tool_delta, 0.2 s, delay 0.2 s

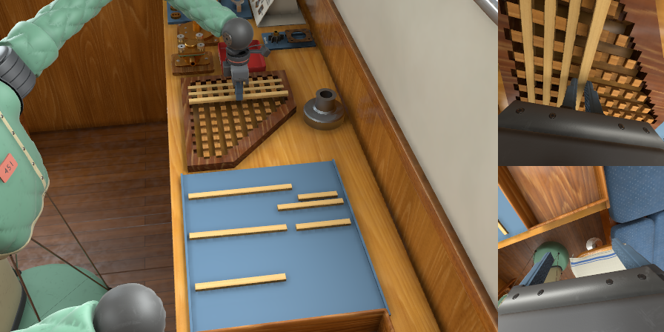R -147 797 330, 0 100 0, 2 0 -100, 110. L -30 972 1306, 0 100 0, 14 0 -99, 15. Base. Camera 1871, 0 70 71, 100 0 0

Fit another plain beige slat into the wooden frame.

R500501500 L500499508500500500485 B500500500
